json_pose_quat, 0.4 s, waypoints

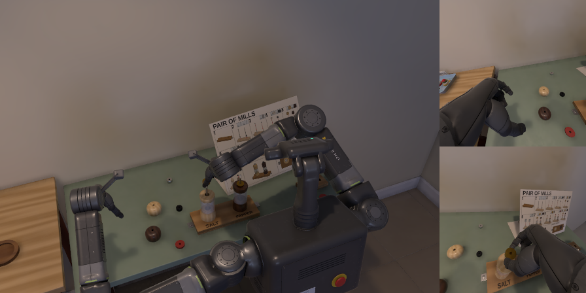R 418 154 207, 22 32 -92, 82 -57 0, 12, tips 16 28 124, 16 64 125, 6 45 63, -10 43 56, -22 42 51. L 374 475 254, 11 -38 -92, -96 -29 1, 48, tips 15 -4 124, 15 -89 125, 7 -44 74, -10 -40 66, -22 -39 60. Base. Camera -531 452 1164, 73 -27 -63, -36 -93 -2
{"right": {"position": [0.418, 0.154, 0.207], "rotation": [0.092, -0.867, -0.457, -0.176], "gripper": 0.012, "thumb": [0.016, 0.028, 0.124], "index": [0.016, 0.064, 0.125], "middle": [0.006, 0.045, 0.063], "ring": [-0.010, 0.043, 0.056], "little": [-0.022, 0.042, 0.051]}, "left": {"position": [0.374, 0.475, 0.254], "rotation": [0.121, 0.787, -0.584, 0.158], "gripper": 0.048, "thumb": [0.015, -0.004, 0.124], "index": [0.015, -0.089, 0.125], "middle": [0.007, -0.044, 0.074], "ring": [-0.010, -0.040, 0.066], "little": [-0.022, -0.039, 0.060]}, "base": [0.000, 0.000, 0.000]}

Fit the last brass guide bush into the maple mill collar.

{"right": {"position": [0.419, 0.153, 0.196], "rotation": [0.094, -0.867, -0.456, -0.176], "gripper": 0.000, "thumb": [0.017, 0.042, 0.120], "index": [0.017, 0.051, 0.121], "ring": [-0.010, 0.044, 0.055], "little": [-0.021, 0.041, 0.052]}, "left": {"position": [0.373, 0.475, 0.254], "gripper": 0.047, "little": [-0.021, -0.039, 0.059]}, "base": [-0.001, 0.000, 0.000]}
